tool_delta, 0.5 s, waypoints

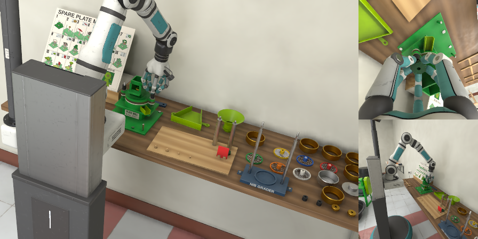R 12 955 1743, -11 99 4, -93 -12 35, 31, tips 0 -21 147, 21 -6 146, 14 20 147, -14 20 147, -22 -6 147. Base. Camera 1119, 7 53 84, 99 -13 0

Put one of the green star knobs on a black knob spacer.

R500500496500500500485t499511495i486504493m487487492r510486491l517505491 B500500499
